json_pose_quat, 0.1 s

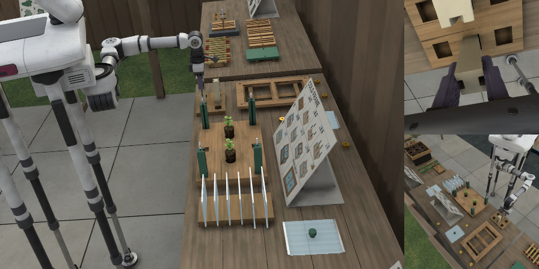R 669 296 117, 0 0 -100, -26 -97 0, 28. Base. Camera 363 -1466 1058, 13 82 -56, 97 -23 -11
{"arm": {"position": [0.669, 0.296, 0.117], "rotation": [0.002, 0.992, -0.129, 0.001], "gripper": 0.028}, "base": [0.000, 0.000, 0.000]}

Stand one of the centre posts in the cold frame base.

{"arm": {"position": [0.666, 0.292, 0.145], "gripper": 0.000}}
